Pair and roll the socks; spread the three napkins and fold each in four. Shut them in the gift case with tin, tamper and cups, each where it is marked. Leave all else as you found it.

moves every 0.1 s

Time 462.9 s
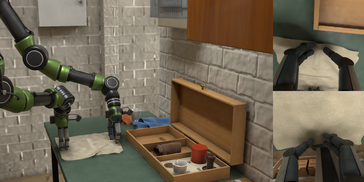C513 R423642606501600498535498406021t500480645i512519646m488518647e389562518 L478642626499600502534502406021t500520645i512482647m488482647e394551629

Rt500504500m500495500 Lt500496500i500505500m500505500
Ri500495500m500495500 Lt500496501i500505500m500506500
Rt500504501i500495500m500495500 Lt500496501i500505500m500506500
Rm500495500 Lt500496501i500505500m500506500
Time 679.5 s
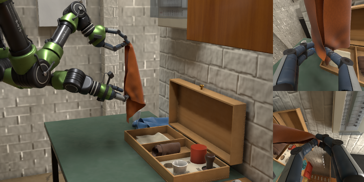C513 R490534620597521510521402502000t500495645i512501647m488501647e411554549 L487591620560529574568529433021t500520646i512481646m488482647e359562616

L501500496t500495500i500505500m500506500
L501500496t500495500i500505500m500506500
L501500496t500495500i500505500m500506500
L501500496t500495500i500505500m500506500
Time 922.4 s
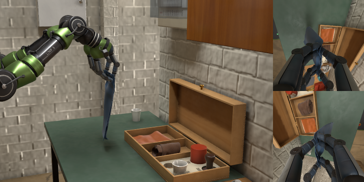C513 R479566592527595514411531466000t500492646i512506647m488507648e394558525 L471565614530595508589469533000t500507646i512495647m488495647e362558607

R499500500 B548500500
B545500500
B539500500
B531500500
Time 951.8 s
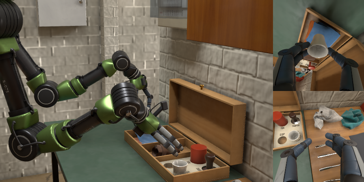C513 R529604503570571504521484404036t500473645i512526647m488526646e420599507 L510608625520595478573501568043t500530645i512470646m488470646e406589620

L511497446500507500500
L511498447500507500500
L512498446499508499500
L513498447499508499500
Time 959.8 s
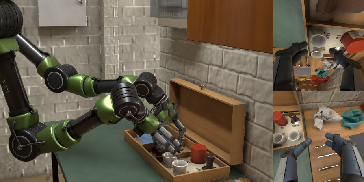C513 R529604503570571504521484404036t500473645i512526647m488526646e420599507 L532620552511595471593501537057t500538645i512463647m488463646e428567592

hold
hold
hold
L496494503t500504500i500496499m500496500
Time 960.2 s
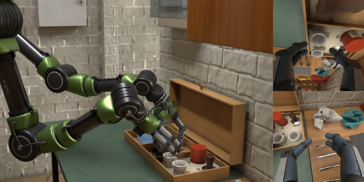C513 R529604503570571504521484404036t500473645i512526647m488526646e420599507 L532619552511595471593501537058t500538645i512463647m488463646e428567592

R499498501 L493489507500499500500t500513500i500488499m500487500
R498497502 L489483512500498500500t500516501i500485500m500484500
R498494503 L484479517499496500500
R498492504501500501500 L478477524499494499500t500506500
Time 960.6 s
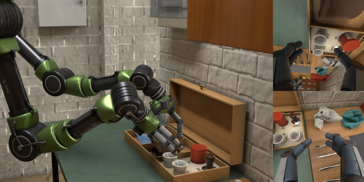C513 R529603504570571504521484404036t500473645i512526647m488526646e420599507 L528613556512595471592501539087t500553646i512449647m488448647e425571594

R499489506501500502500 L471479531499492499500
R499486511501500502500 L467484537499491499500
R500483517501499502500 L464490539499490499500
R502480524501499503500 L463494540499489499500
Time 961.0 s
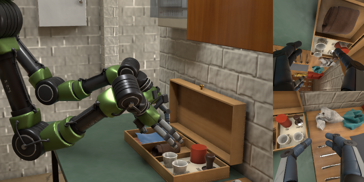C513 R530598508569573505522486403036t500473645i512526647m488526646e422599507 L518608568517594471587499549089t500554645i512448647m488447647e415581599

R504477531502499503500 L463496541498489499500
R505476536502498503500 L463497541498489499500
R506475541502498503500 L463498541499489498500
R506474544502498504500 L463498541499489498500
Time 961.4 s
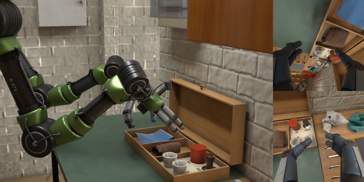C513 R532591520565575508524489404036t500473645i512526647m488526646e428597509 L506607582523593472580499560089t500554645i512448647m488447647e404590606

R507474546502498504500 L463498540499489498500
R508474546502497504500 L464498540498489498500
R509475547 L464498540498489498500
R509475547501498503500 L464499540498489498500
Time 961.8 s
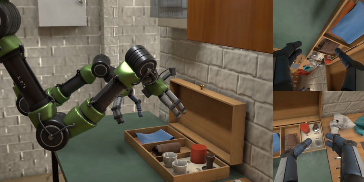C513 R535582536562578511527492404036t500473645i512526647m488526646e438593513 L494607595529592473571498570089t500554645i512448647m488447647e392596611

R509476548502498503500 L464499539498489498500
R510477548502497504500 L464499540498489498500
R511479547502497503500 L463499540498489498500
R511481546501498503500 L463499540498490498500
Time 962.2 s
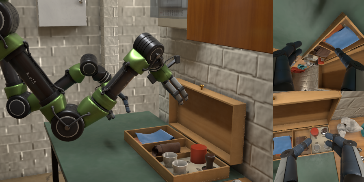C513 R539575552558580514530495405036t500473645i512526647m488526646e447588519 L482607609535590475562498579089t500554645i512448647m488447647e379600615

R512483545501498503500 L463499539498490498500
R513484546501498503500 L463499538498490498500
R515484546501498503500 L464499537498490498500
R517485547501498503500 L466500534498491498500
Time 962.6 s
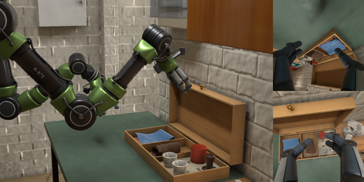C513 R544570567555582516532497405036t500473645i512526647m488526646e455582526 L470606622540589477552499585089t500554645i512448647m488447647e366602617

R518486548501498503500 L469500532498491498500
R520487548501498503500 L471501529498492498500
R521488546501498502500 L473502526498493499500
R519491541501498502500 L476502521499494499500
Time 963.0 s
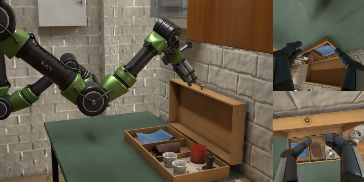C513 R551566583551584517534499406036t500473645i512526647m488526646e463573535 L461607632544587478544500590089t500554645i512448647m488447647e356602617

R517493536 L480502517499495499500
R513495528501499501500 L485501512
R510496520 L490502509500498500500
R506498511 L494501505
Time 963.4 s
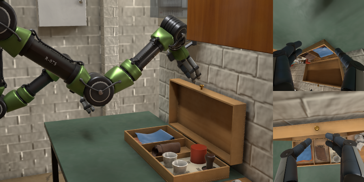C513 R556565593549585518535500406036t500473645i512526647m488526646e467566540 L456608636545587479541501591089t500554645i512448647m488447647e351602616

hold
hold
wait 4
L500499499
hold
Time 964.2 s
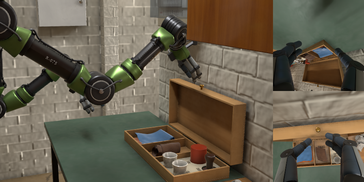C513 R556565593550585519535500406036t500473645i512526647m488526646e468565541 L456608636545587479541501591089t500554645i512448647m488447647e350602616

hold
hold
R501501501
R504503502
R508506503
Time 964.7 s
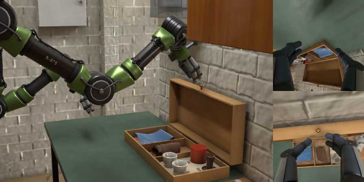C513 R557566594550585519535500406036t500473645i512526647m488526646e468565541 L456608636545587479541501591089t500554645i512448647m488447647e350602616

R511508504
R513511504
R513512505
R512513504
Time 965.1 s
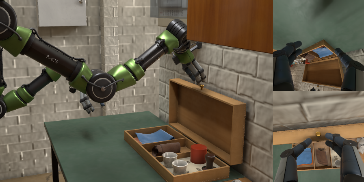C513 R562569595549585519535500406036t500473645i512526647m488526646e469563541 L456608636545587479541501591089t500554645i512448647m488447647e350602616

R510513504
R508511503
R506509502
R504507501
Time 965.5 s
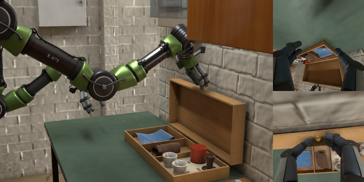C513 R565574597549585519535500406036t500473645i512526647m488526646e470562542 L456608636545587479541501591089t500554645i512448647m488447647e350602616

R502505501
hold
hold
R500502500
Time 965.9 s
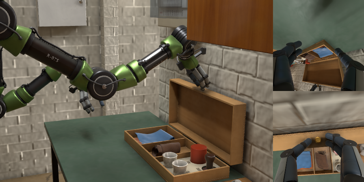C513 R566574597550585518535500406036t500473645i512526647m488526646e470561542 L456608636545587479541500591089t500554645i512448647m488447647e350602616

hold
Rm500501501
hold
R499501500500500501500t500505500i500495500m500497501
R499500500499500503500
R500500500498500505500t500505500i500495500m500496501
R499500501498500506500t500505500i500495500m500495500
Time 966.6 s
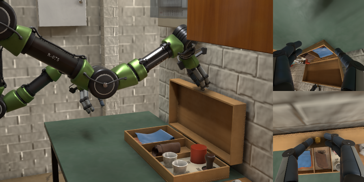C513 R566574597548586517535499406028t500477645i512522647m488524647e471560542 L456608636545587479541501591089t500554645i512448647m488447647e350602616

R499499500499500506500t500505500i500495500m500495500
Rt500505500i500495500m500495500
Rt500505500i500495500m500495500
Rt500502500i500495500m500495500
